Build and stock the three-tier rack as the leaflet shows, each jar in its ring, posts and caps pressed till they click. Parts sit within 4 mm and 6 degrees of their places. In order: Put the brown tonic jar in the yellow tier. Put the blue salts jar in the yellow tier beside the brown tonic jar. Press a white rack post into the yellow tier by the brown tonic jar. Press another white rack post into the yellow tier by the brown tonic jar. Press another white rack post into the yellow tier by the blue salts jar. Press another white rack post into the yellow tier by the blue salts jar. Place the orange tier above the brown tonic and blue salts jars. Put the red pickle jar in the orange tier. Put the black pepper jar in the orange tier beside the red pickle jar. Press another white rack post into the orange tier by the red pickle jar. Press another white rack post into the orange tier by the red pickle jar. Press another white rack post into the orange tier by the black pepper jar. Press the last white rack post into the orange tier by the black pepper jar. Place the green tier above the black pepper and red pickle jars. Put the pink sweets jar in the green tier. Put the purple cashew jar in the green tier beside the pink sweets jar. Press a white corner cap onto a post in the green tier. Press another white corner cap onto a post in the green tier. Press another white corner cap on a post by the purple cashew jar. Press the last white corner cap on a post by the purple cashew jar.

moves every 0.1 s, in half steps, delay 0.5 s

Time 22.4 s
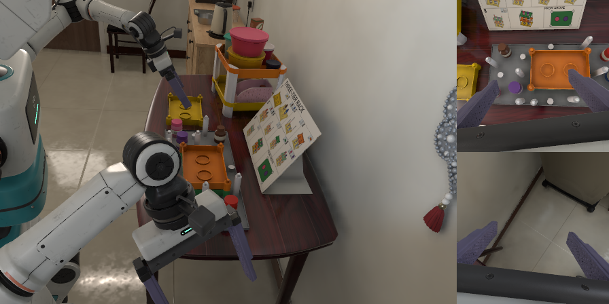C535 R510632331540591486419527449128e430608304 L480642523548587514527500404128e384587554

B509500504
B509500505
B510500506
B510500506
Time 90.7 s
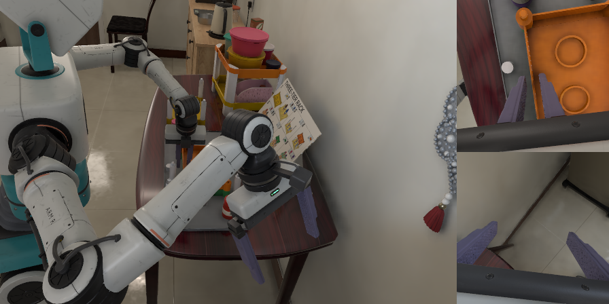C535 R542632355541591490424527441128e465608321 L483701502498598517599500513022e434617544

L499446509
L496424518
L492418548
L485426580e446454550
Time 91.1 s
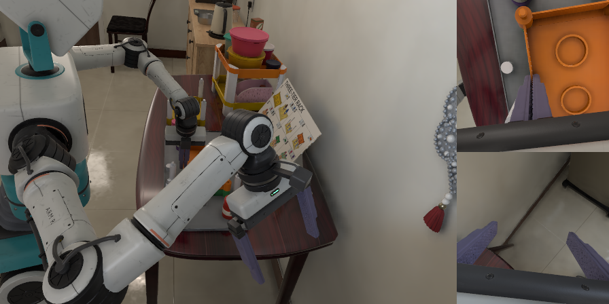C535 R542632356541591489424527441128e465609321 L483701503498598517599500512003e434616544

L480444603500500500500
L477460613
L474470616502502499500
L473476618502502499500
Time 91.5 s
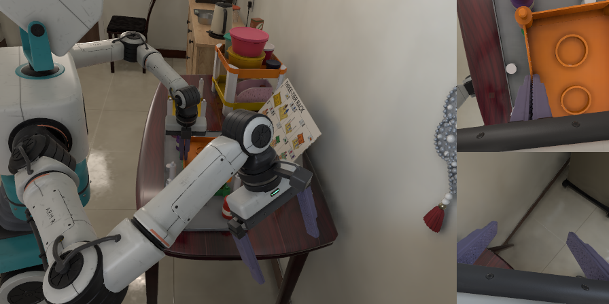C535 R542632355541591490424527441128e465608321 L483688506498598517599500512003e430609548

L473480618
L472482617
L474488603
L479492587502502499500
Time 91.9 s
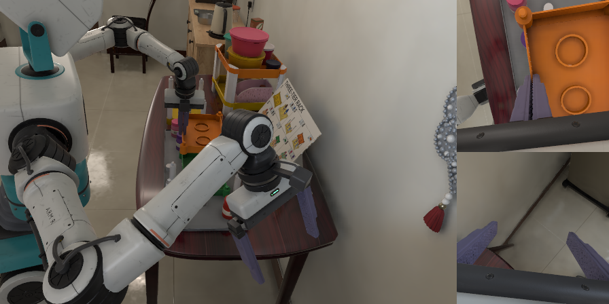C535 R542632356541591490424527441128e465609321 L478677529498599517599500512003e415604560

L485494563
L492496541
L497498520
L498498505
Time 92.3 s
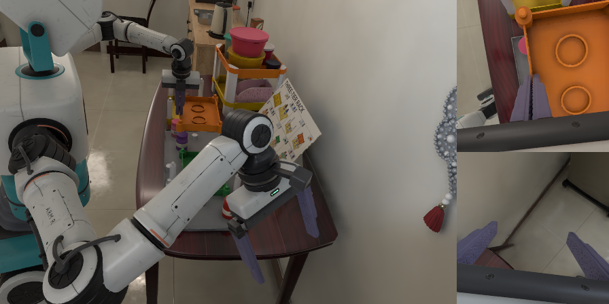C535 R542632356541591490424527441128e465609321 L472673554498599517599500511003e401605568

hold
hold
L498500511
L494500525e488492502
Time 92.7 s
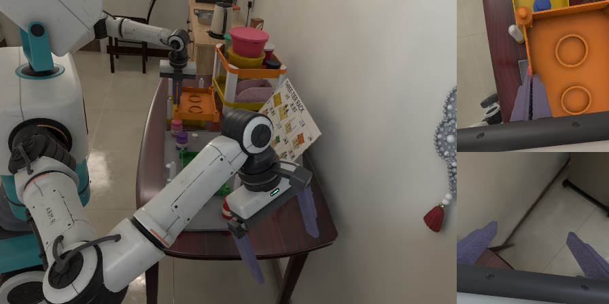C535 R542632356541591490424527441128e465609321 L469672567498599517599500510003e397605569

L488500549e481496505
L485496569
L479498582
L477500587
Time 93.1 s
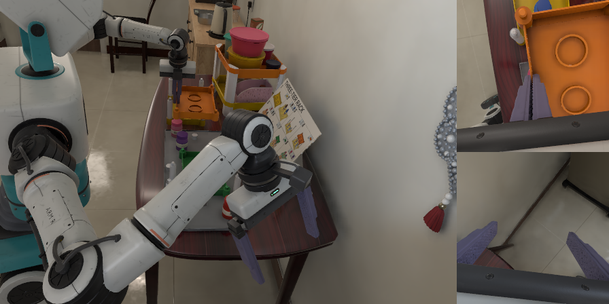C535 R542632355541591489424527441128e465609321 L469672567498598518600500510003e396605569

L477500589
L478498591
L480498590
L479500589
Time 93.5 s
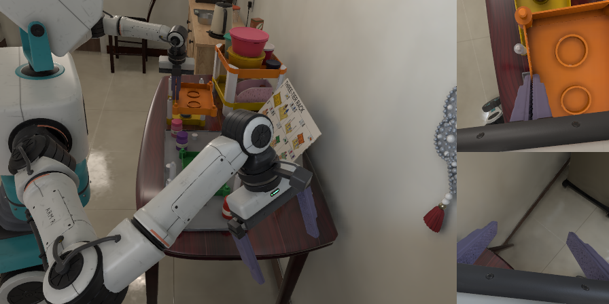C535 R542632356541591490424527441128e465609321 L466672579498599517600500510003e392605571

L479506582503500497500
L481512571
L489516547
L497518520
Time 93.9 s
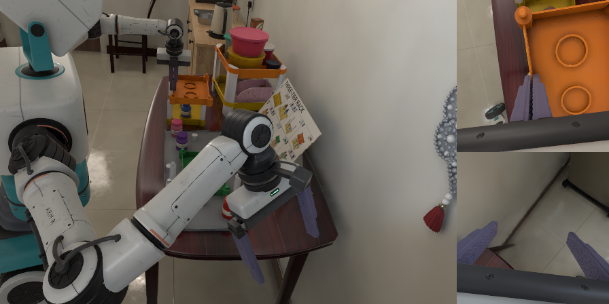C535 R542632356541591490424527441128e465609321 L461672599498599517599500510003e389607571

L500512504
L500504500
hold
hold
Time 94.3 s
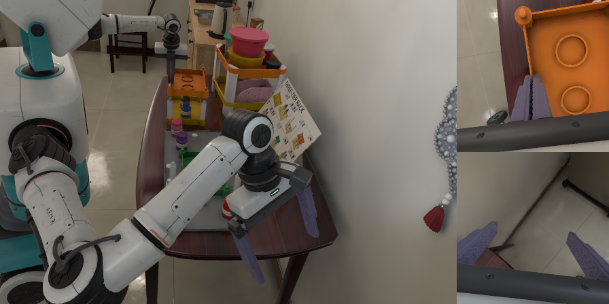C535 R542632356541591490424527441128e465609321 L457674616499599517599499510003e390609571

hold
L502502499
L502508499498500501500
L502512499
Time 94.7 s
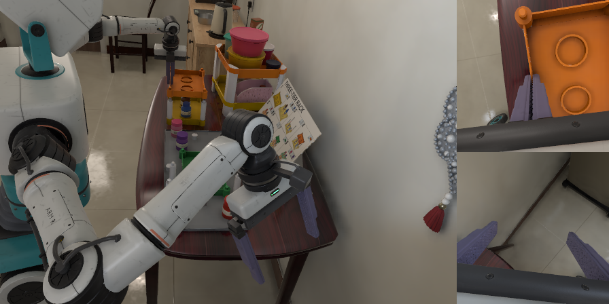C535 R542632356541591489424527441128e465609321 L457676618499598518599499510003e390609571

L502510499
L500508500
L500510500
L500512500
L500510500
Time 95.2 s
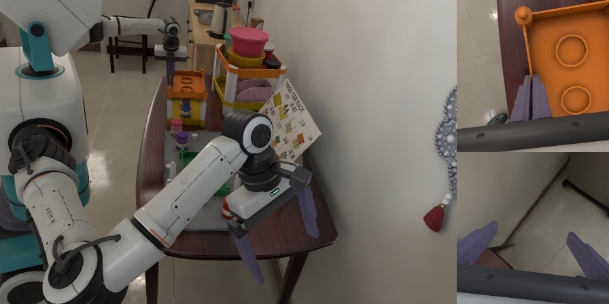C535 R542632356541591489424527441128e465609321 L457678617499599517599500510003e392610571

L500510500
L500510500
L500512500
L500500500
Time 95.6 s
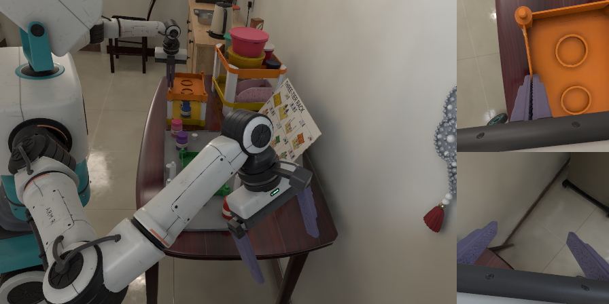C535 R542632356541591489424527441128e465609321 L457680617499599517599500510003e392611571

hold
hold
hold
hold
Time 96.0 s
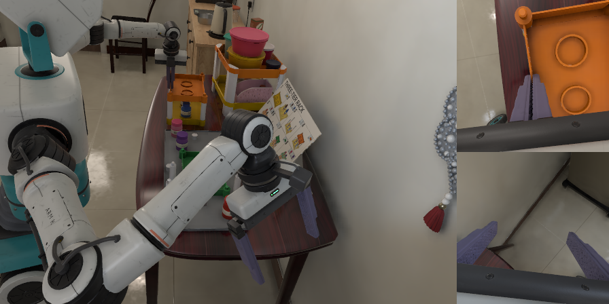C535 R542632355541591490424527441128e465609321 L457681617499598518599499510003e392611571

hold
L500502500500500500518
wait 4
L500500500
hold
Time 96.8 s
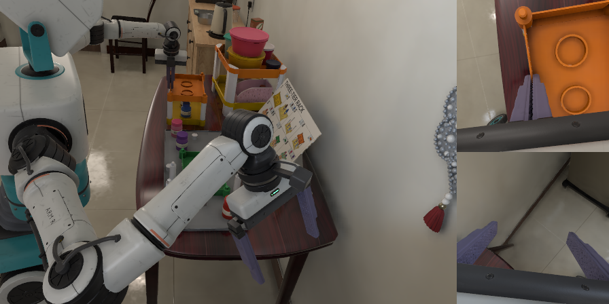C535 R542632355541591490424527441128e465609321 L457681617498598517600500510003e392611571

L500490500
L500476500500500500540
L500456500500500500540
L500442500500500500525
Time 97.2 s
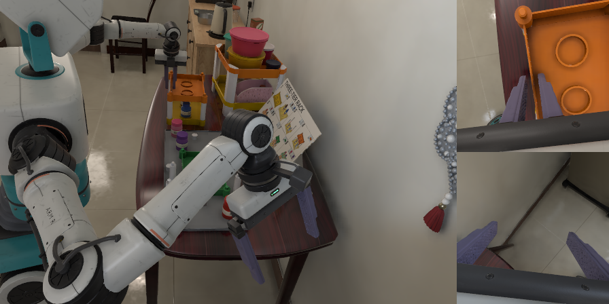C535 R542632355541591490424527441128e465609321 L457682617499598517600500510021e392611571

L508444482500502500500
L517460460500508500500
L530476431502516499500
L542484406503522497500
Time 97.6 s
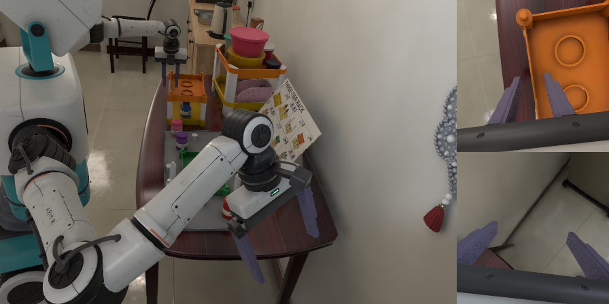C535 R542632356541591489424527441128e465609321 L457676617499598517600500510061e391610571

L549490388504526494500
L551494383504530494500
L553498383504534494500e518492496
L555500382504538494500e523490494
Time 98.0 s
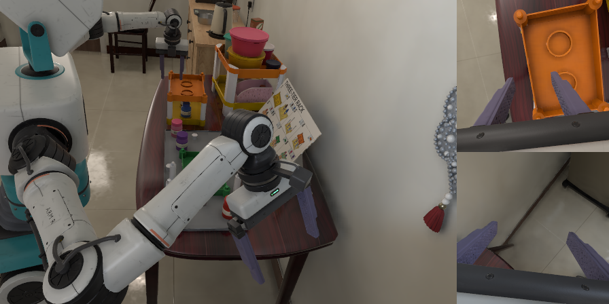C535 R542632356541591489424527441128e465609321 L461667609500598518600499504067e390606571

L555502382504540494500e531490491
L553504383504540494500
L553504383504540494500
L552504381506542493500
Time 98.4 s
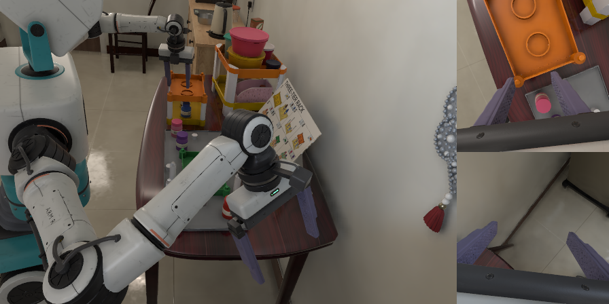C535 R542632355541591489424527441128e465609321 L472665584509597522598495481067e391605571

L552506381506544493500
L555506382506544493500
L555508382505544492500e559498470
L552510381505544492500e560498465
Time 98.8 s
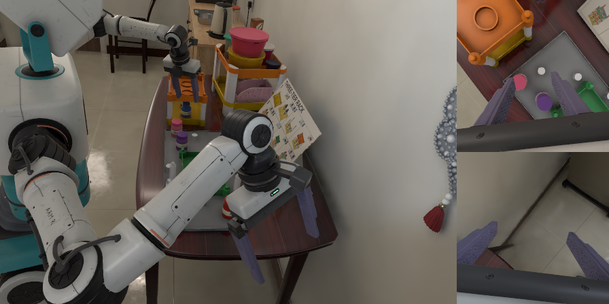C535 R542632355541591489424527441128e465609321 L483666558520596522587493452067e399604568

L553512383506542493500e565498457
L554512380506542493500
L555512382505542492500
L552514381505540492500
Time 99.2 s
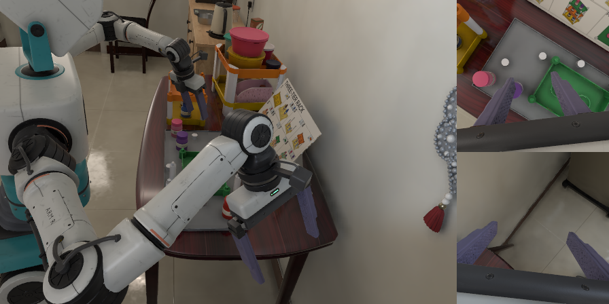C535 R542632356541591489424527441128e465609321 L495667531532593518566492426067e412603562

L553514383504538494500
L555514382504538494500
L553516383504534492500e552510428
L553518383504532492500
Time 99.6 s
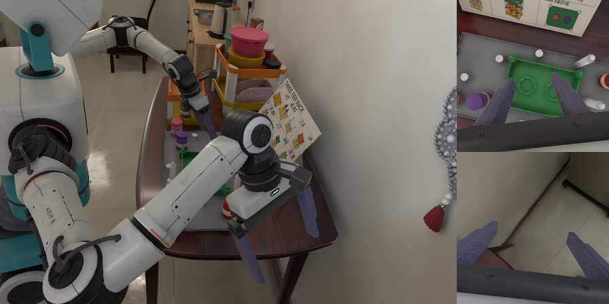C535 R542632355541591489424527441128e465609321 L506670505541591511539494408067e427604551

L548522393504528494500
L540526406504522494500
L530526436502516495500
L517524466501510497500
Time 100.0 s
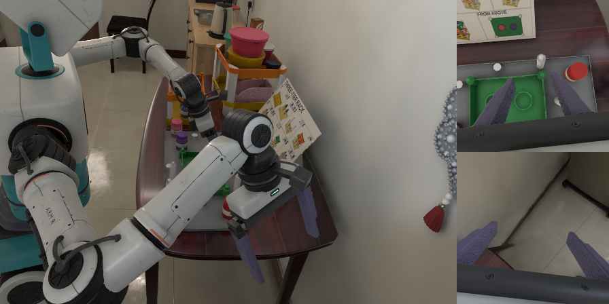C535 R542632355541591489424527441128e465609321 L518674479547588502511497401067e440607536

L509516488499504498500
hold
L501500502
hold
